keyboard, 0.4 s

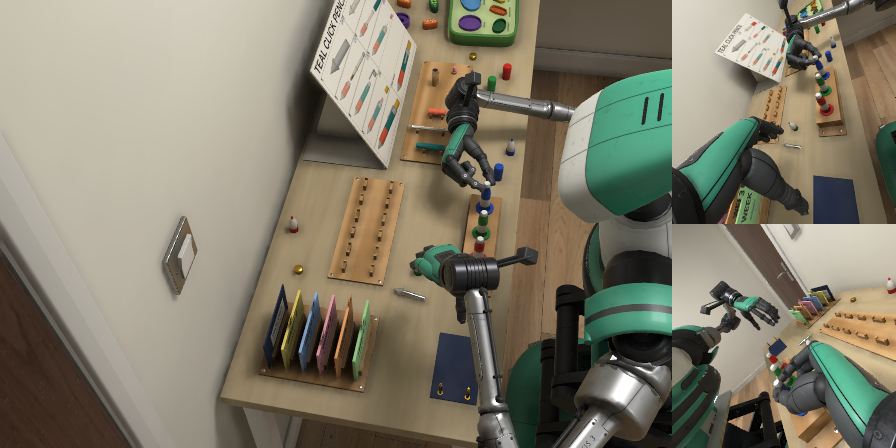R 218 1191 1029, 56 25 -79, -82 1 -58, 2, tips 15 34 124, 16 58 126, 7 44 64, -10 42 57, -22 42 52. L 124 1161 764, 0 100 0, 30 0 -95, 96, tips 15 12 123, 21 -106 124, 4 -106 125, -13 -107 122, -28 -104 102. Base. Camera 1298, -5 78 62, 100 6 0

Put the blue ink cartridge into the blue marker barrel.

R> f8 x2
